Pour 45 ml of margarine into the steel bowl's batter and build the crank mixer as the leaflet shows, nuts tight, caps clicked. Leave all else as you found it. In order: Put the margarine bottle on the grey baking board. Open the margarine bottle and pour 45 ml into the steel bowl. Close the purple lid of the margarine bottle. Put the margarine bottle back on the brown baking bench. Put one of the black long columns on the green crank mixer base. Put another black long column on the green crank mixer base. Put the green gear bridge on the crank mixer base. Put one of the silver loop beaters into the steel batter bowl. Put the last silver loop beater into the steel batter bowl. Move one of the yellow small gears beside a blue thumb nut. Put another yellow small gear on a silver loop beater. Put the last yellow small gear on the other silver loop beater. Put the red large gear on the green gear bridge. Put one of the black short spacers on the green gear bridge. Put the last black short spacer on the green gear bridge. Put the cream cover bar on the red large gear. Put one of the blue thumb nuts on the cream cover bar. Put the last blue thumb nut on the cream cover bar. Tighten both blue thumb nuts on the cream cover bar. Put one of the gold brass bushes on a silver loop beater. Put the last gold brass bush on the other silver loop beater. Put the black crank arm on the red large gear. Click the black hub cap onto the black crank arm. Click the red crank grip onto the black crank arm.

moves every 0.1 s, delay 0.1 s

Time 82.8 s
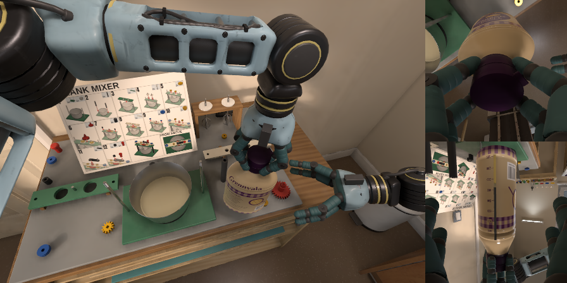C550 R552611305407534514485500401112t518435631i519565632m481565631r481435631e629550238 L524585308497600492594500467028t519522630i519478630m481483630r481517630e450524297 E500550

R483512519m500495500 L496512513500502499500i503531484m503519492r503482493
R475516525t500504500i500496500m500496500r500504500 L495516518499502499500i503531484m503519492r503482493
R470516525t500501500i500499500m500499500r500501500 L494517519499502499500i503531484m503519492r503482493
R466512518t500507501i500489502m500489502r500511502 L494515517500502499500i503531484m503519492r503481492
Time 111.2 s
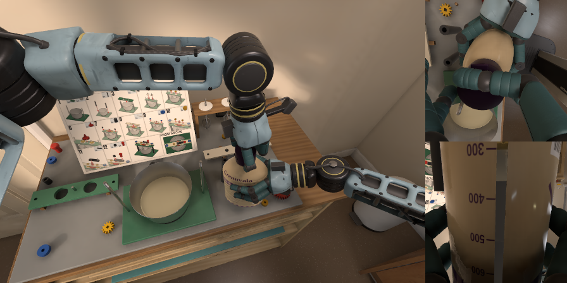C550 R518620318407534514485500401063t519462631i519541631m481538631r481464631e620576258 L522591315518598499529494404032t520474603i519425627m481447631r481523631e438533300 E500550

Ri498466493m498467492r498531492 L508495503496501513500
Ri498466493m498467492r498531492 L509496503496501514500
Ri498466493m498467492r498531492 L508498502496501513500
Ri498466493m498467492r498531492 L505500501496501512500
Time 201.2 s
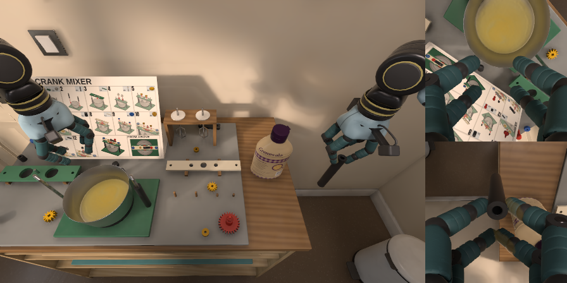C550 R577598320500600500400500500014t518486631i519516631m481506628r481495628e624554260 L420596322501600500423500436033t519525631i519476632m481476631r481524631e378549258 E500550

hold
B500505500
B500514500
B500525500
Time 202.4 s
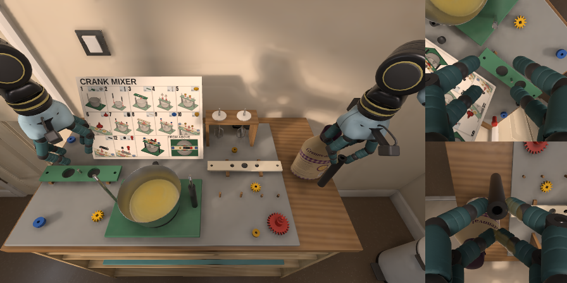C550 R570596324500600500400500499014t518486631i519516631m481506628r481495628e617551265 L412593324500600500424500435033t519525631i519476632m481476631r481524631e371547259 E500550

B500558501
B501554501
B501548501
B500540501
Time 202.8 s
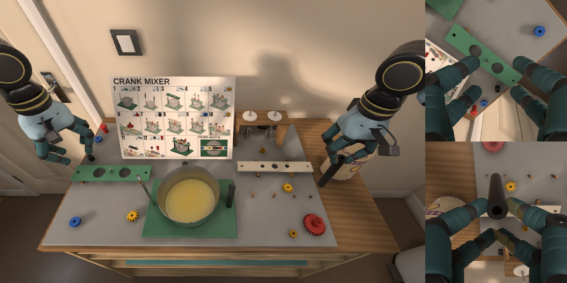C551 R568597322500600500400500500014t518486631i519516631m481506628r481495628e615553262 L410595323501600500423501436033t519525631i519476632m481476631r481524631e369548259 E500550

B500531501
B500521500
B500511500
hold
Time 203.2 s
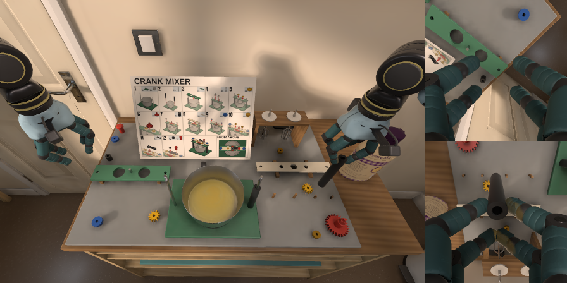C551 R574597322500600500400500500014t518486631i519516631m481506628r481495628e622553261 L417595322501600500423501436033t519525631i519476632m481476631r481524631e376548258 E500550

hold
hold
hold
hold
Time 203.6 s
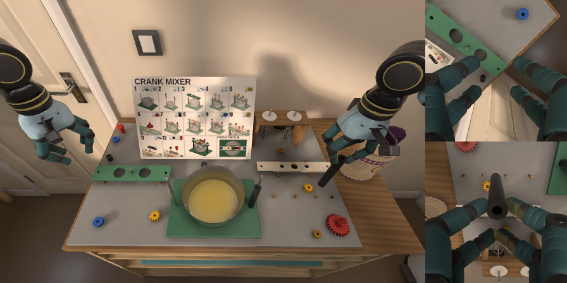C551 R575597322500600500400500500014t518486631i519516631m481506628r481495628e622553262 L418595323500600500423500436033t519525631i519476632m481476631r481524631e376548258 E500550

R487491499
R476482499
R464473499
R456468498
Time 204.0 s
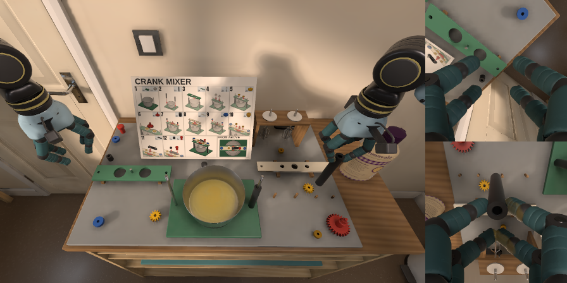C551 R570593322500600500400500500014t518486631i519516631m481506628r481495628e620552267 L418595323500600500423500436033t519525631i519476632m481476631r481524631e376548258 E500550

R451465498
R449465498
R448468498e470479535
R446473498e468475532
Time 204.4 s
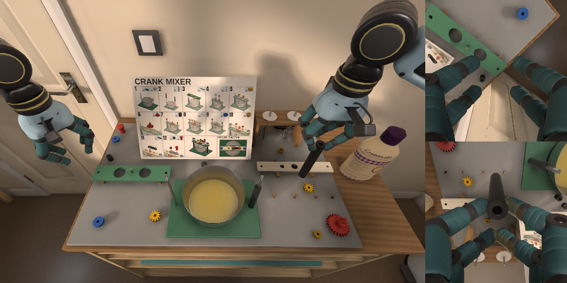C551 R550580322500600500400500500014t518486631i519516631m481506628r481495628e610547280 L418595322500600500423500436033t519525631i519476632m481476631r481524631e376548258 E500550

R444481498e464473530
R442488498e461475528
R440494498e457480527
R439498499
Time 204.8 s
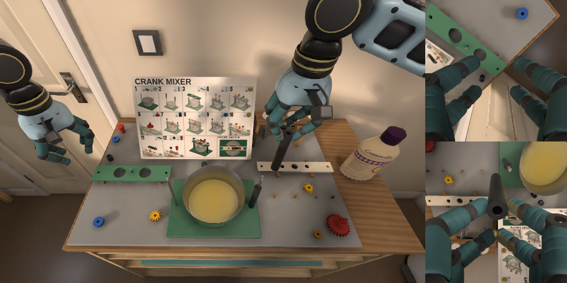C551 R529574321501600500400501500014t518486631i519516631m481506628r481495628e597538291 L418595322500600500423500436033t519525631i519476632m481476631r481524631e376548258 E500550

R439500499
R440500498
R440500498
R440499498e446493513
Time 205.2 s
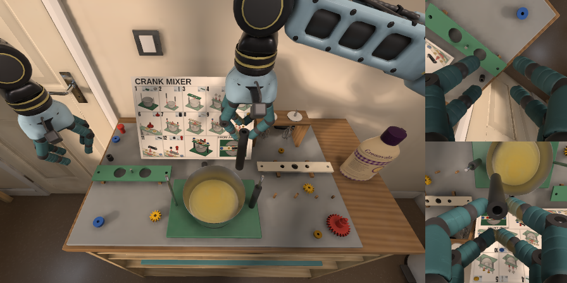C551 R510574321501600500400501500014t518486631i519516631m481506628r481495628e578535299 L418595322500600500423500436033t519525631i519476632m481476631r481524631e377548258 E500550

R440499498e444493509
R440499499e441494505
R441499499e443495500
R444498499i500476488e444496496
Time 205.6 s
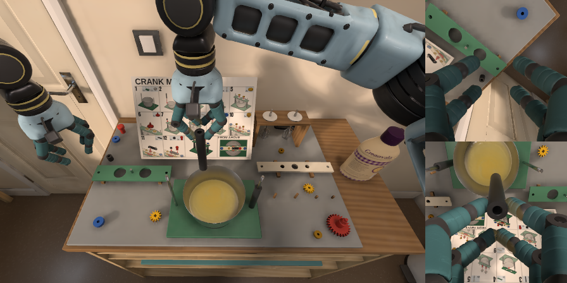C551 R488574321501600499400501500014t518486631i519516631m481506628r481495628e558533301 L418595322500600500423500436033t519525631i519476632m481476631r481524631e377548258 E500550

R453498499
R464499499
R479500499
hold
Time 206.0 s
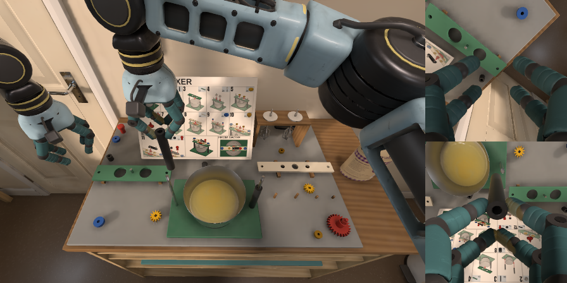C551 R471574321501600500400501500013t518486631i519516631m481506628r481495628e543532298 L418595322501600500423500436033t519525631i519476632m481476631r481524631e377548258 E500550

hold
R502499499
hold
R501500498
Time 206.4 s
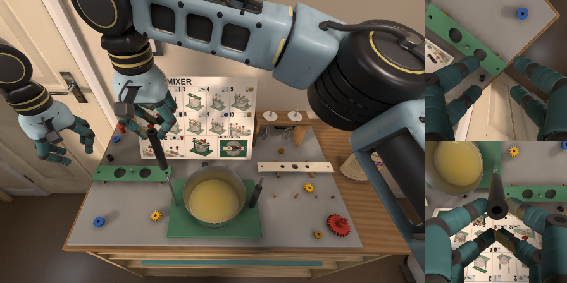C551 R471574321500600500400500500013t518486631i519516631m481506628r481495628e543532298 L418595322501600500423500436033t519525631i519476632m481476631r481524631e377548258 E500550

R503507494
R505515490501501501500
R506516491
R504513494501500501500
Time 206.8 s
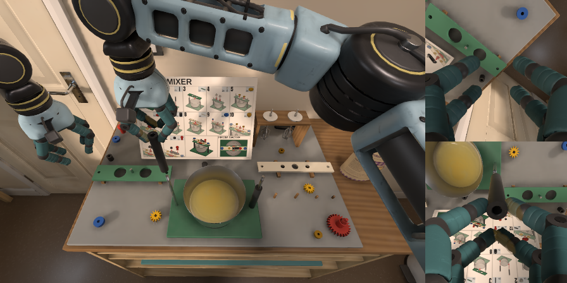C551 R471577319500600501400500500013t518486631i519516631m481506628r481495628e546534300 L418595322501600500423501436033t519525631i519476632m481476631r481524631e377548258 E500550

R502509497
R501508498
R501505498
hold
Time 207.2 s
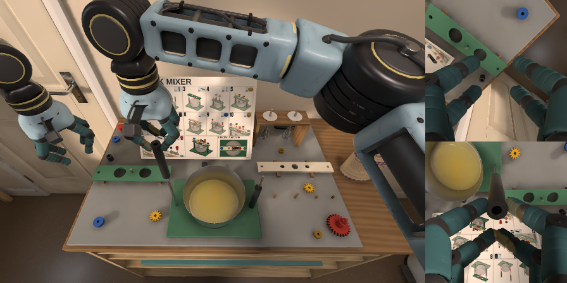C551 R471581318499600501400499500013t518486631i519516631m481506628r481495628e546536300 L418595322501600500423500436033t519525631i519476632m481476631r481524631e377548258 E500550

hold
hold
hold
R501512499
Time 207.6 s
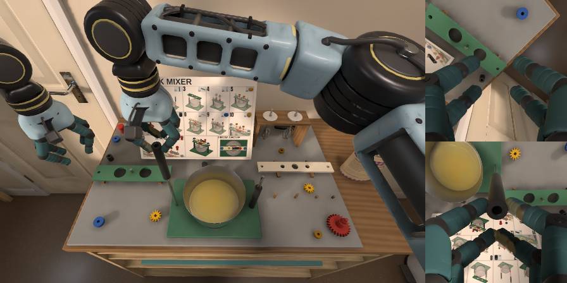C551 R472581318499600501400499500013t518486631i519516631m481506628r481495628e547536300 L418595322501600500423500436033t519525631i519476632m481476631r481524631e377548258 E500550

R501526499
R501537499
R502540499e501518504
R502541499e500517503
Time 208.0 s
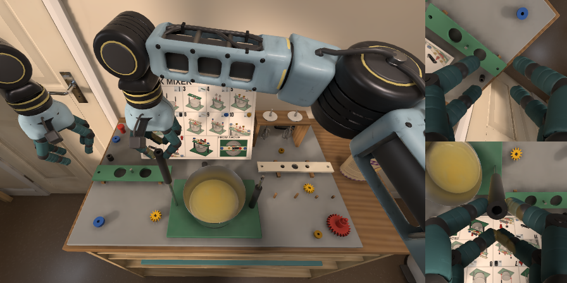C551 R471591318499600501400499500013t518486631i519516631m481506628r481495628e547541302 L418595322501600500423501436033t519525631i519476632m481476631r481524631e377548258 E500550

R502541498e501516502
R501541498
R501541498
R501541499
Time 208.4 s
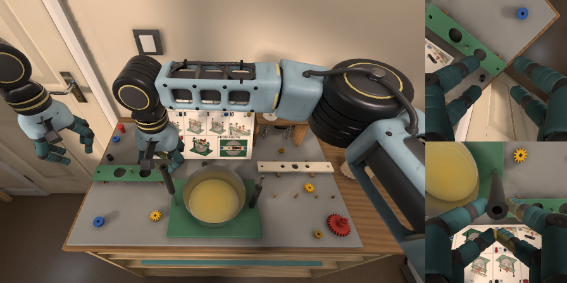C551 R471607318499600501400499500013t518486631i519516631m481506628r481495628e547547302 L418595322501600500423501436033t519525631i519476632m481476631r481524631e377548258 E500550

R502541499
R502538499500500500500
R501531498
R501520498
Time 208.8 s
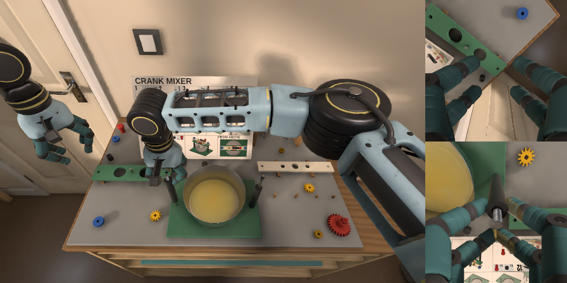C551 R472621318499600501400499500013t518486631i519516631m481506628r481495628e546554302 L418594322501600500423500436033t519525631i519476632m481476631r481524631e377548258 E500550

hold
hold
hold
hold
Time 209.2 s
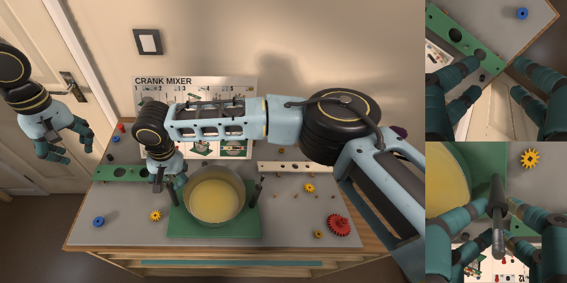C551 R472624318499600501400499500013t518486631i519516631m481506628r481495628e546555302 L418594322501600500423500436033t519525631i519476632m481476631r481524631e377548258 E500550

R501500499
R501501499
R501503499
R501504499
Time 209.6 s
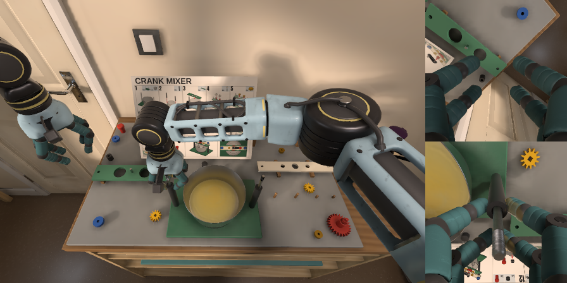C551 R472624318499600501400499500013t518486631i519516631m481506628r481495628e546556302 L418594322501600500423500436033t519525631i519476632m481476631r481524631e377548258 E500550

R501504499
R501504499
R501503499
hold
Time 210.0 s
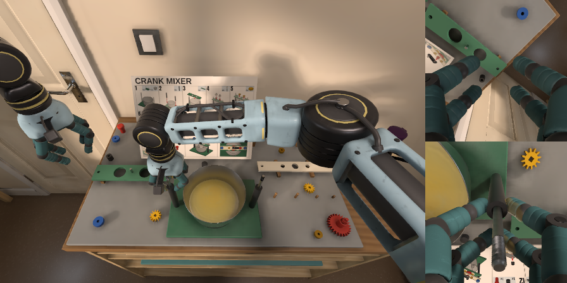C551 R472626318499600501400499500013t518486631i519516631m481506628r481495628e546557302 L418594322501600500423500436033t519525631i519476632m481476631r481524631e377548258 E500550

hold
hold
Rt500510496i501482492m500491495r500509495 L502503500500505500500t500506500i500494499m500494500r500506500
Rt500503499i500494498m500497499r500503499 L503507502500511500500t500518500i500482499m500482500r500518500
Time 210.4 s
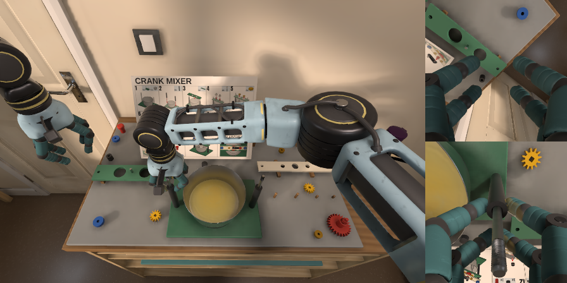C551 R472626318499600501400499500013t518486631i519516631m481506628r481495628e546557302 L418594322501600500423500436033t519525631i519476632m481476631r481524631e377548258 E500550

Rt500499500i500501500m500501500r500499500 L504511504500517500500t500519500i500480500m500480500r500520500
R501497499t500497500i500503500m500503500r500497500 L505514505500520500500i500485500
R501487499t500495500i500505500m500505500r500495500e501491500 L505515505500522500500
R501475499t500490500i500509500m500513502r500487502e500484501 L505515506501522500500
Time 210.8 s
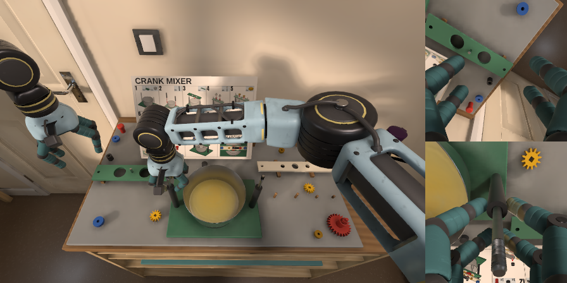C551 R472626318499600501400499500019t518483631i519518631m481508628r481492628e546556302 L419599324501600499412500453071t519544631i519457631m481457631r481543631e378549260 E500550

R501462499t500493500i500506500m500513502r500486502 L505515506501522500500
R502454498m500511502r500488502 L505515505501522500500
R507450499m500507501 L505515505500522500500e503500507
R515452499m500504501r500496501 L505515505500523501500
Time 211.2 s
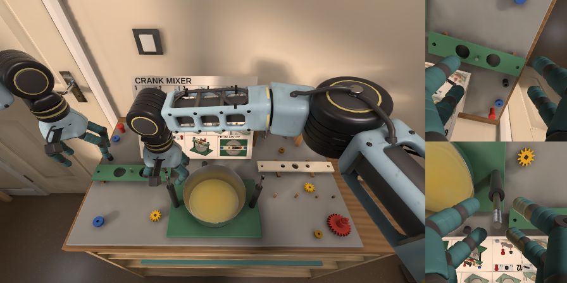C551 R472609318499600501400499500033t518475631i519525631m481522630r481478630e548548302 L421605327501600500401501483073t519545631i519455631m481455631r481545631e379550263 E500550

R527458500 L505515506500523501500
R538465501 L505515506501522500500
R546472501 L505515506501522500500
R550479501m500501500r500499500 L505515506501522500500
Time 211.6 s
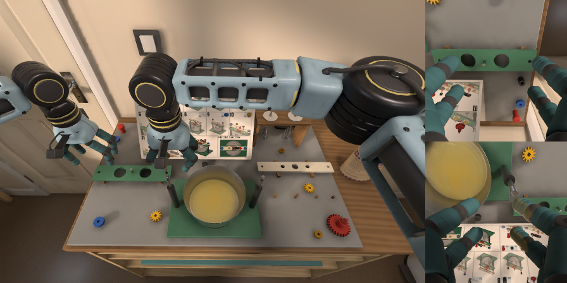C551 R484597319499600502400499500033t518475631i519525631m481524631r481476631e560542303 L422612330500600500401500511073t519545631i519455631m481455631r481545631e380551266 E500550

R553486501 L505515505500522500500
R554492501e548497492 L505516505500522500500
R555497501e548498489 L505515506501522500500
R555499501499499499500 L505515505501522500500
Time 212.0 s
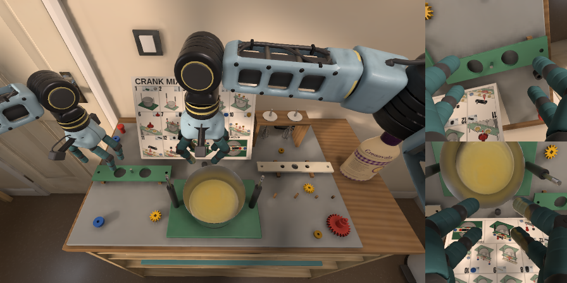C551 R499593319498600502400498500033t518475631i519525631m481524631r481476631e577541300 L423617332501600499406501535073t519545631i519455631m481455631r481545631e381553268 E500550

R555500501 L505515505501522500500
R555501501 L504515505500523500500
R556501501 L504515506500523500500
R556501501 L505515506501522500500
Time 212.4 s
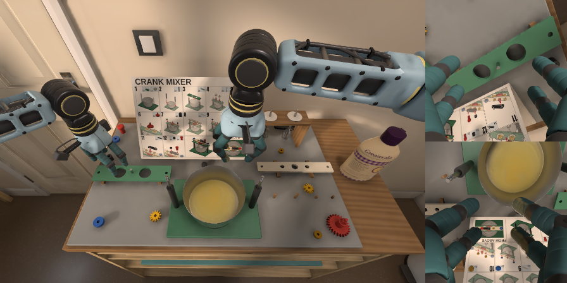C551 R521593320499600501400499499033t518475631i519525631m481525631r481476631e594543293 L425624334501600499422501563073t519545631i519455631m481455631r481545631e383554271 E500550

R556501501e538504473 L505516505501522501500
R555501501e536503471 L505515505501522500500e507502511
R555500501e532502470 L504515505500522500500
R555500501 L504515506500522500500
